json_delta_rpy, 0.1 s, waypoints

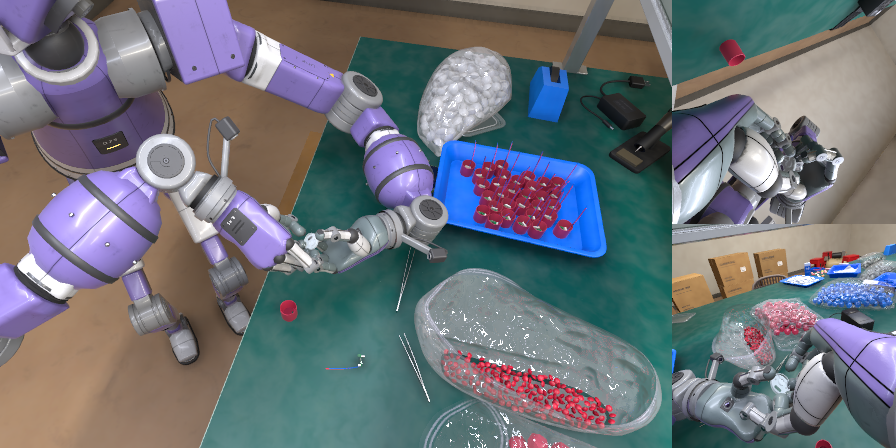R 455 194 931, 8 66 -75, 100 -6 5, 19, tips 17 23 106, 17 70 108, 6 44 73, -10 41 64. L 454 198 931, -6 -66 75, 12 74 67, 17, tips 15 -28 124, 24 -59 125, 6 -62 125, -10 -43 56. Camera 777 36 1453, -51 32 -80, 52 85 1

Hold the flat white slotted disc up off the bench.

{"right": {"position": {"x": -0.1, "y": -2.9, "z": 3.0}, "rotation": {"roll": -0.2, "pitch": 0.2, "yaw": 0.0}, "grip": 0.20, "thumb": {"thumb_x": 0.0, "thumb_y": 1.0, "thumb_z": 0.0}, "index": {"index_x": 0.0, "index_y": -0.6, "index_z": -0.1}, "middle": {"middle_x": 0.0, "middle_y": 0.0, "middle_z": 1.8}, "ring": {"ring_x": 0.0, "ring_y": -0.4, "ring_z": 1.6}}, "left": {"position": {"x": 0.2, "y": 0.8, "z": -0.4}, "rotation": {"roll": 0.3, "pitch": -0.3, "yaw": 0.1}, "grip": 0.03, "thumb": {"thumb_x": 1.1, "thumb_y": -10.8, "thumb_z": -1.8}, "index": {"index_x": -0.9, "index_y": 4.3, "index_z": -0.8}, "middle": {"middle_x": -0.4, "middle_y": 5.6, "middle_z": -2.2}, "ring": {"ring_x": 0.1, "ring_y": 0.9, "ring_z": 0.4}}}
